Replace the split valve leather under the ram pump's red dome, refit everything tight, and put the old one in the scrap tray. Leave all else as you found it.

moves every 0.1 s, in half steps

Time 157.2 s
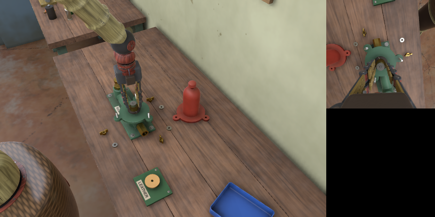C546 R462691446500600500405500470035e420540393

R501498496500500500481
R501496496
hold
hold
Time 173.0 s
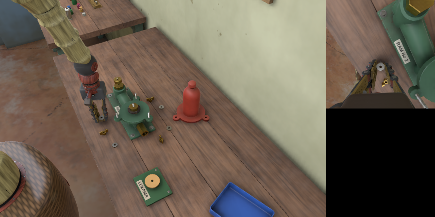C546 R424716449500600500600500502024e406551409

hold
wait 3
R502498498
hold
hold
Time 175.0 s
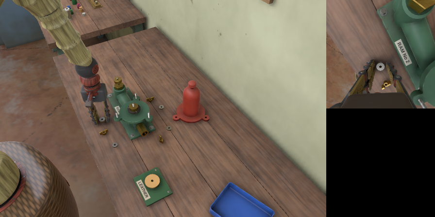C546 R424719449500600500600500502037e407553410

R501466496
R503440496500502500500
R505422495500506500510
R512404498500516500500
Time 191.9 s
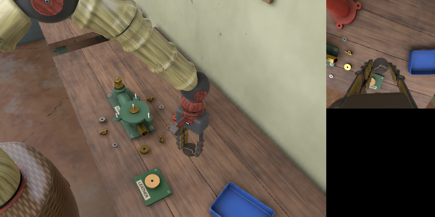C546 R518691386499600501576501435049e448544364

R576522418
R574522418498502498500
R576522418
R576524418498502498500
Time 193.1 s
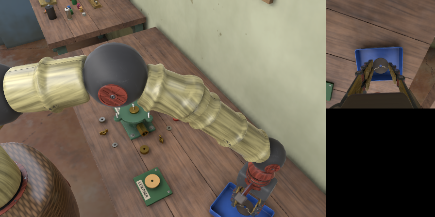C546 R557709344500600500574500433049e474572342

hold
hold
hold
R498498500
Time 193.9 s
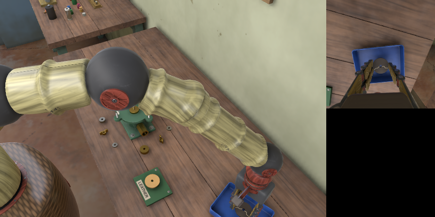C546 R556713344500600500570500429049e475574342

R494536499500504498500
R496528499
R496514499500500500513
R496504499500500500500
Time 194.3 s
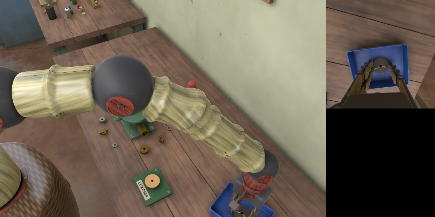C546 R555719344500600500570500428049e476578342

hold
hold
hold
hold
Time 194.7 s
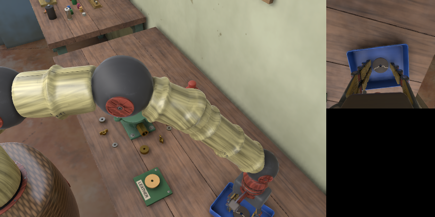C546 R555719344500600500569500428062e476579342

hold
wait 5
R495494503
R493494503
hold
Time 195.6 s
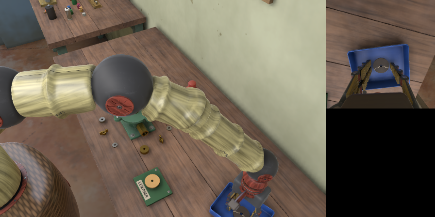C546 R555719344500600500570500428062e476578342

hold
hold
R498482500
R496466499
R494440501
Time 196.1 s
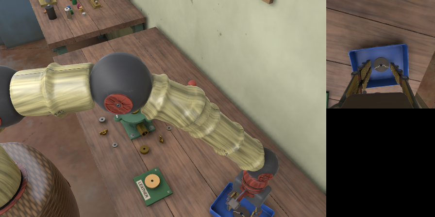C546 R555716344500600500569500428062e475576342

R481426505
R451430519500502500500
R417450530500504502503
R398470538500506502503
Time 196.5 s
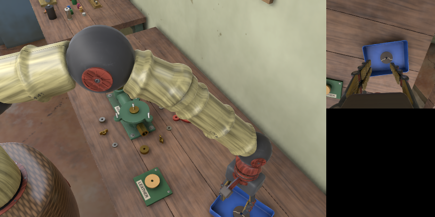C546 R546704347500600500569500427062e468563344

R397478540500506500503
R395484542500506500503
R395486540502506502503
R395490540502508502500
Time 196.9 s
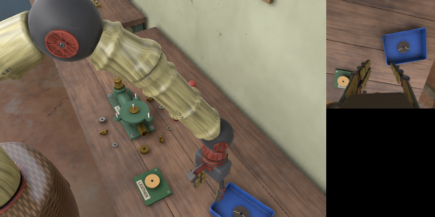C546 R526701356501600500565499424065e457551348

R395492540502508502500
R395496542500508502500
R395498542500508502500
R393502539500508502500
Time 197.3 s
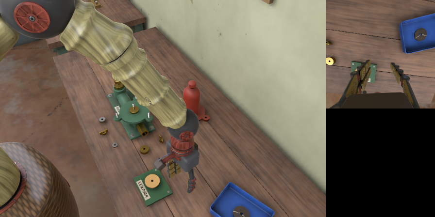C546 R505700364501600500561499421065e447543353

R398504538
R404508535502504502500
R419512531502504500500
R442516522
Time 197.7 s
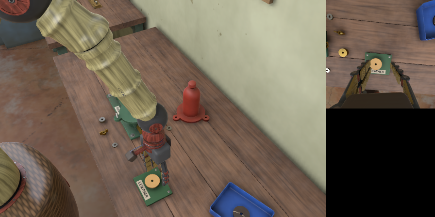C546 R486702371501600500558499418065e439540358

R464516513
R483510506
hold
hold
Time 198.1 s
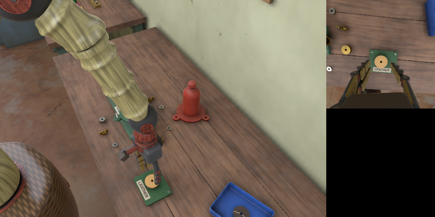C546 R482705373500600500558500418065e439541360

hold
hold
R496510499
R496524497
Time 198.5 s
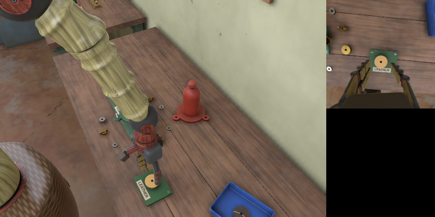C546 R482706373500600500558500418065e439541359

R496538497
R498542498
R496536497
R498522500
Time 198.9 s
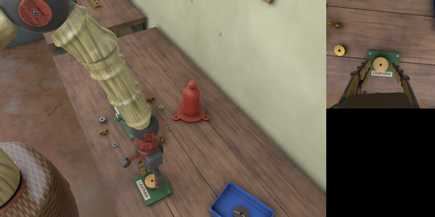C546 R482714373500600500558500418065e444547361

R496508499
hold
hold
R498496500500500500481
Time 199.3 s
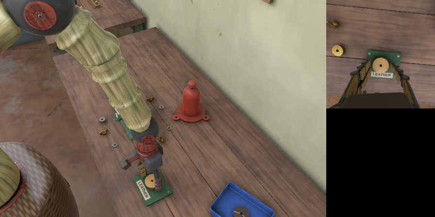C546 R481716373500600500558500418065e445548361

hold
hold
hold
hold
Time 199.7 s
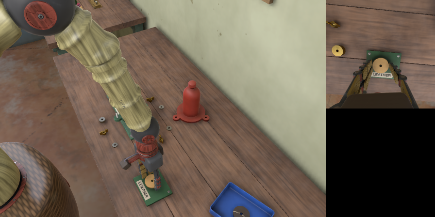C546 R482716373500600500558500418051e445548361

hold
hold
R496496499500500500494
hold
hold
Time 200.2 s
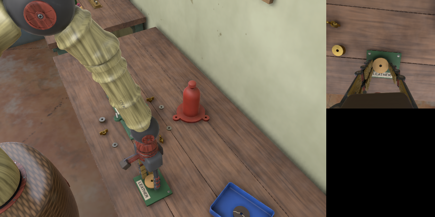C546 R481715373500600500558500418050e445548361

hold
hold
hold
hold
R498484502
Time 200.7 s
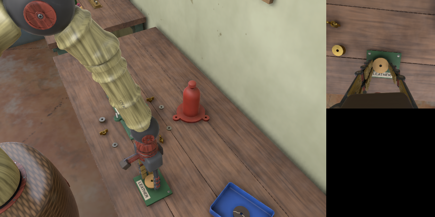C546 R481715373500600500558500418050e445548361

R497468506
R493450523
R486438542500498500500
R479432564500494500500
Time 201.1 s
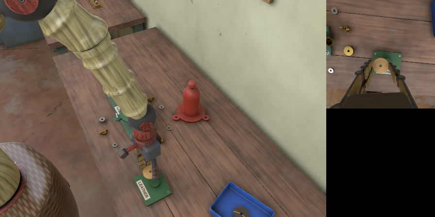C546 R480705379501600500558500419050e439542362

R475430575500490502500
R476432583500490502500
R475434587502488500500
R473438587502488500500
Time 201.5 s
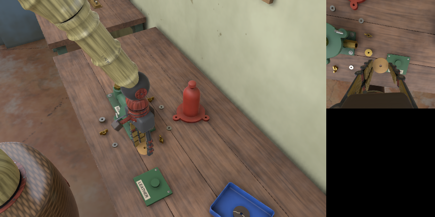C546 R475693396501600500564499424050e428534368

R473440589502486500500
R473444591502488502500
R474452595502486502500
R474466599502486502500
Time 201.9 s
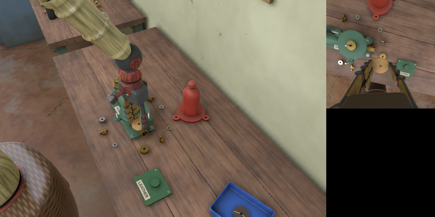C546 R470682414500600499571499430050e420530373

R471482601502488500500
R469496603502490500500
R471504603502490500500
R473512593502490502500
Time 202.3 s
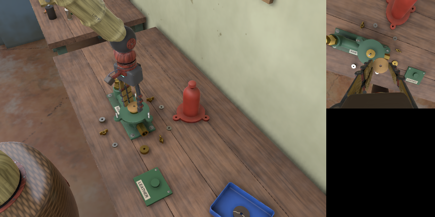C546 R464682436500600499576499435050e417532383

R477518577
R485522550502496500500
R492520529
R497512510
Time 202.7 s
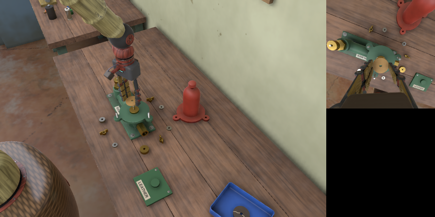C546 R461687446500600499578499437050e418537391

hold
hold
hold
hold
hold
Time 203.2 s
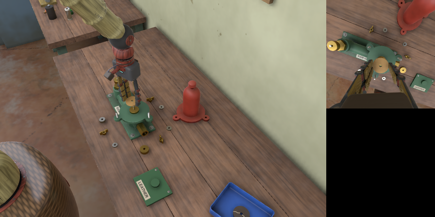C546 R461687446500600500578500437050e418538392

hold
R503498494
hold
R503498494
hold
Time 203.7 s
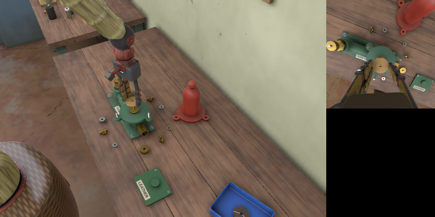C546 R462687445500600500578500437050e418538392

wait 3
R500498498
R501502496
R501506496
R499508496
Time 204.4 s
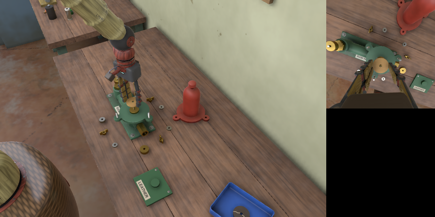C546 R462688445500600500578500437050e419538392

R498508498
R498508498
R501508496
R501508496
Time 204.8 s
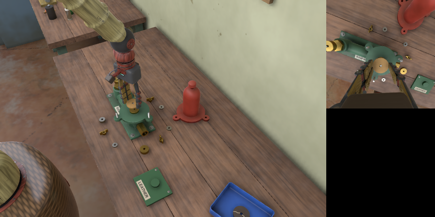C546 R462690446500600500578500437050e419539393

R501508496
R500506498
R500506498
R500506498
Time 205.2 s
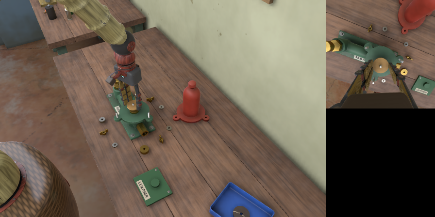C546 R462692445500600500578500437050e420541394

R500508498
R500508498
R501508496
R501508496
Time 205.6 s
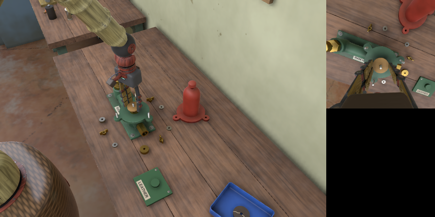C546 R462695446500600500578500437050e421542395

R501508496
R498508498
R498508498
R500508498
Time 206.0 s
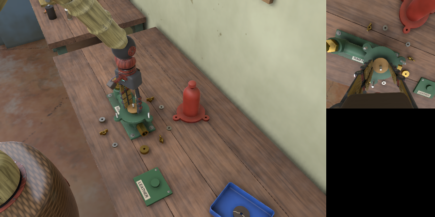C546 R462697446500600500578500437050e422543396

R501508496
R501508496
R501496496
hold
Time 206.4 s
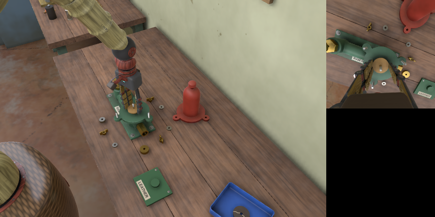C546 R462698445500600500578500437050e422544396

hold
R498498498
hold
hold
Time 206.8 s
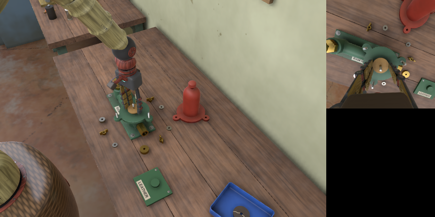C546 R462698446500600500578500437050e422544396

R501496496500500500514
hold
hold
hold
hold
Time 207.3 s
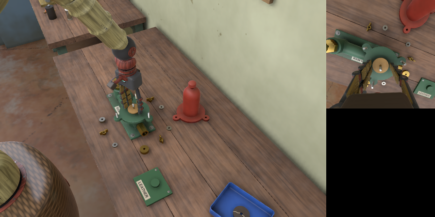C546 R462698445500600500578500437063e422544396

hold
R498498498
hold
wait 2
R501482496
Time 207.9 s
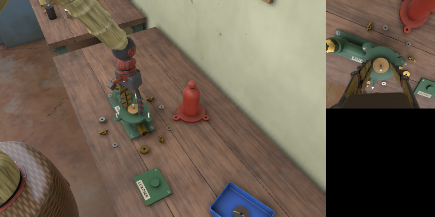C546 R462698446500600500578500437064e422544396

R501464496
R503438492
R505426482502500500483
R515432450
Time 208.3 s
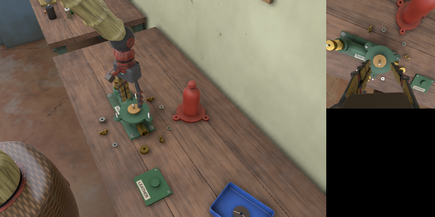C546 R462686444501600501578500437064e418537391

R524456415
R532482391498500502500
R534500390
R533520396
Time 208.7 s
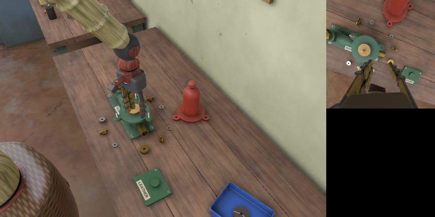C546 R469683423500600501578501437047e419532379

R530538403
R521568424
R513588449
R506598473
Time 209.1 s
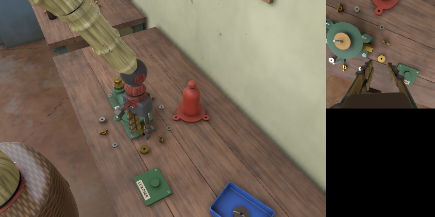C546 R473697410499600500578501437047e427537377

R503588490
R499566496
R496542497
R496518497
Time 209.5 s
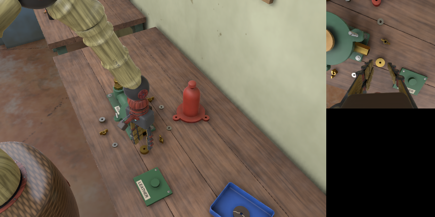C546 R473710409499600500578500437047e434546381

hold
hold
hold
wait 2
R498498502
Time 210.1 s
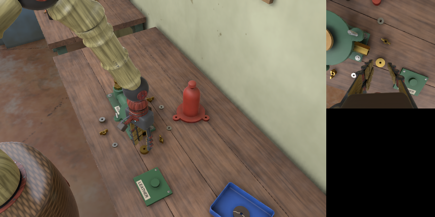C546 R473710409500600500578500437047e435547382

hold
R498496500
hold
hold
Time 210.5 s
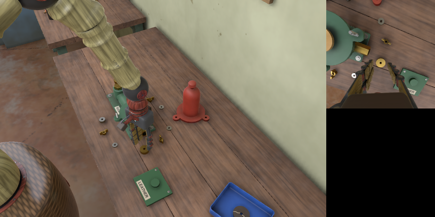C546 R473710409500600500578500437047e435547382

R498510498
R498522498
R498532498
R500534500
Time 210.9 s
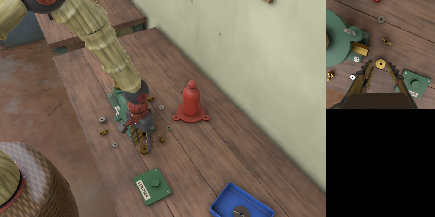C546 R473714409500600500578500437047e437550383

R498530498
R498520498
R498508498
hold
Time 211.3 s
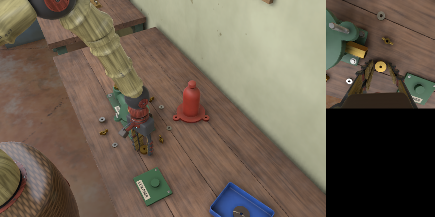C546 R473720409500600500578500437047e439554385

hold
R498496500500500500481
hold
hold
hold
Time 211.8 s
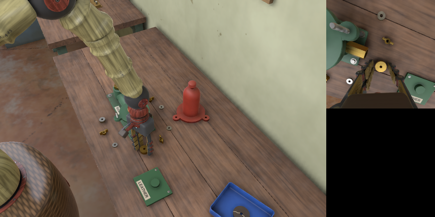C546 R472720409500600500578500437044e439554385

hold
hold
hold
hold
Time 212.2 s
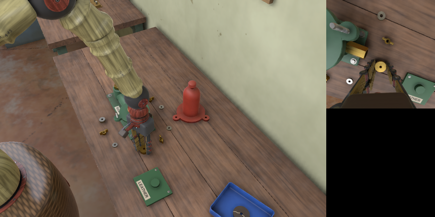C546 R472720409500600500578500437033e439554385

R500496498500500498493
hold
hold
hold
